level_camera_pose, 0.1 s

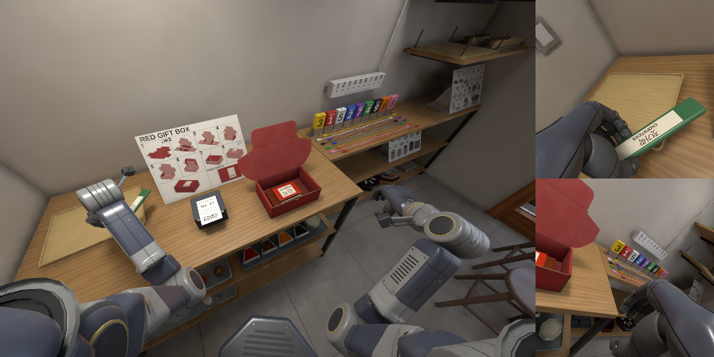R 349 472 334, 2 94 34, 6 -34 94, 36, tips 15 22 124, 21 72 125, 4 72 125, -12 72 122, -27 75 109. L -497 536 332, 2 99 16, 98 1 -19, 27, tips 16 -24 124, 21 -67 125, 4 -66 125, -13 -66 121, -27 -64 109. Base. Head 4 46. Camera 1474, 0 72 69, 100 0 0
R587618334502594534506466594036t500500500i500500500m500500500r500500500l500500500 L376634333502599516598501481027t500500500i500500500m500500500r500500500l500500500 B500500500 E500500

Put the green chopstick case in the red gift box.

L390634335506599516594500467013t499486497i500506499m500504499r500502500l500499500
